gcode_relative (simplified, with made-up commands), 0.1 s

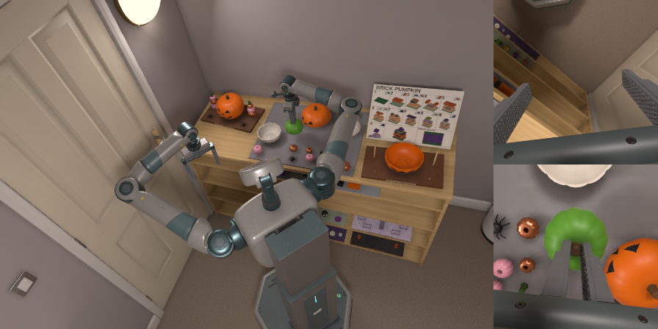R 632 -448 150, 0 0 -100, 68 -73 0, 15. L 506 127 293, 0 0 -100, 0 100 0, 128. Base. Camera -650 233 1581, 62 -17 -76, -47 -86 -20

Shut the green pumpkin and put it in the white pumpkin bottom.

T1 G91 G1 X5.2 Y7.2 Z3.9 A0.0 B0.0 C0.0 S0.4
